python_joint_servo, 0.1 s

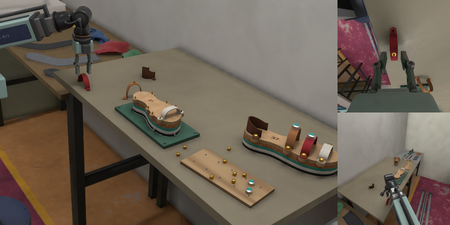R joints 39 107 17 17 0 -107 -122, 418 -296 68, -1 0 -100, 99 -11 -1, 36. Torso joints 701. Base. Camera -335 -1792 795, 56 68 -48, 79 -60 7
arm.servo_j([0.677, 1.859, 0.017, 0.017, -0.003, -1.863, -2.136])
arm.gripper.move(0.036)
torso.move(0.701)
base.move(0.000, 0.000, 0.000)

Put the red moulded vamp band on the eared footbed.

arm.servo_j([0.675, 1.833, 0.014, 0.014, -0.003, -1.829, -2.141])
